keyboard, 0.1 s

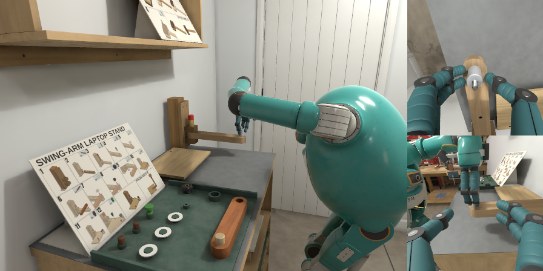R 224 333 1408, -34 17 -92, -94 0 35, 70, tips 0 -44 145, 12 42 147, -12 43 147. L 181 367 1290, -3 100 0, -53 -2 -85, 30, tips 0 24 145, 12 -23 146, -12 -23 147. Base. Camera 510, -1 29 96, 100 3 0

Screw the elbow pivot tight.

L> w1 q13
